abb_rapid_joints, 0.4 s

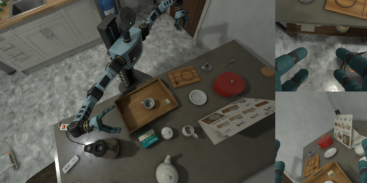R joints 144 92 -98 47 148 -98 61, 380 -589 1137, 72 70 -1, 60 -62 -51, 112, tips 19 -66 131, 19 66 131, -19 66 131, -19 -66 131. L joints 93 94 -49 116 113 -99 91, 380 362 1009, 43 -25 -87, -50 -87 0, 40, tips 19 28 131, 19 -28 131, -19 -28 131, -19 28 131. Torso joints 495. Base. Camera 629 -606 1781, -32 30 -90, 85 52 -13
T_ROB_R: MoveAbsJ [144.2,91.7,-97.9,47.0,148.1,-98.1,61.5], vmax, fine, tool0;
T_ROB_R: g_MoveTo 111.7;
T_ROB_R: Set_thumb [18.8,-66.3,131.0];
T_ROB_R: Set_index [18.6,66.4,131.3];
T_ROB_R: Set_middle [-18.6,66.3,131.3];
T_ROB_R: Set_ring [-18.6,-65.5,131.0];
T_ROB_L: MoveAbsJ [93.1,93.7,-48.9,116.3,112.7,-98.7,90.6], vmax, fine, tool0;
T_ROB_L: g_MoveTo 39.7;
T_ROB_L: Set_thumb [18.6,28.3,131.1];
T_ROB_L: Set_index [18.6,-27.6,131.3];
T_ROB_L: Set_middle [-18.6,-27.6,131.3];
T_ROB_L: Set_ring [-18.6,27.6,131.3];
Set_torso [494.6];
Set_base [0.0,0.0,0.0];

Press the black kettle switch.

T_ROB_R: MoveAbsJ [144.3,91.7,-97.9,47.3,148.1,-98.0,61.6], vmax, fine, tool0;
T_ROB_R: Set_index [18.6,66.0,131.0];
T_ROB_R: Set_middle [-18.6,65.7,131.6];
T_ROB_R: Set_ring [-18.6,-65.8,130.9];
T_ROB_L: MoveAbsJ [93.1,93.9,-49.0,116.2,112.7,-98.7,90.4], vmax, fine, tool0;
T_ROB_L: g_MoveTo 39.6;
T_ROB_L: Set_thumb [18.6,28.0,130.4];
T_ROB_L: Set_index [18.6,-27.9,131.4];
T_ROB_L: Set_middle [-18.6,-27.9,131.4];
T_ROB_L: Set_ring [-18.6,27.9,131.4];
Set_base [-1.0,-106.3,-3.6];
